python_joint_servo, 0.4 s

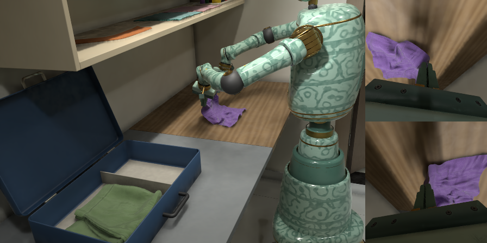R joints 79 32 -90 89 90 -72 -12, 549 -105 113, 24 25 -94, -97 0 -25, 1. L joints 69 36 -77 91 90 -71 -21, 548 115 116, 25 -37 -90, 97 1 26, 2. Torso joints 348. Base. Camera -104 1672 748, 41 -82 -39, -91 -41 -9
right.servo_j([1.378, 0.562, -1.574, 1.562, 1.570, -1.248, -0.201])
right.gripper.move(0.001)
left.servo_j([1.203, 0.634, -1.339, 1.587, 1.565, -1.240, -0.359])
left.gripper.move(0.002)
torso.move(0.348)
base.move(0.000, 0.000, 0.000)

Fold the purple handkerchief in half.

right.servo_j([1.320, 0.679, -1.616, 1.872, 1.281, -1.239, 0.055])
right.gripper.move(0.000)
left.servo_j([1.107, 0.748, -1.359, 1.874, 1.288, -1.180, -0.163])
left.gripper.move(0.000)
